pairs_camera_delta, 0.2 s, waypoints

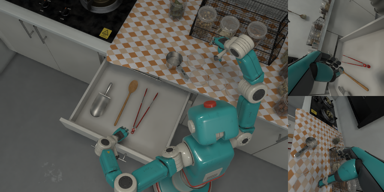R 274 -170 1015, -2 38 92, -35 -87 35, 63, tips 10 -8 81, 14 69 82, 3 70 83, -8 70 80, -19 69 68. L -93 179 1228, 3 6 100, -81 59 -2, 5, tips 11 -26 80, 14 -40 82, 3 -42 82, -8 -40 80, -18 -42 72. Camera 1417, 2 -38 -92

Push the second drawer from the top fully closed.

R: position x=+0 y=+0 z=+0 | L: position x=-11 y=+58 z=+8 rotation rx=-0.7 ry=-0.5 rz=+0.4 grip=-1 thumb thumb_x=-1 thumb_y=+1 thumb_z=+2 index index_x=+0 index_y=+2 index_z=+0 middle middle_x=+0 middle_y=+3 middle_z=+1 ring ring_x=+0 ring_y=+4 ring_z=+0 little little_x=+0 little_y=+4 little_z=+0
